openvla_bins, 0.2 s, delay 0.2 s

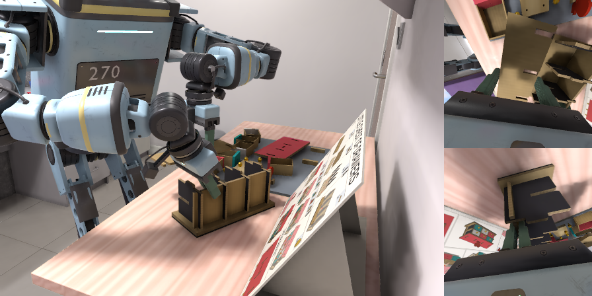R -20 93 752, 37 73 58, -61 -28 74, 5. L -59 0 909, -2 94 33, 63 27 -73, 72. Base. Camera 426, 3 -94 -33

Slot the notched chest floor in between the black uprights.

128 128 128 128 128 128 1 137 142 120 129 129 128 143 128 128 128
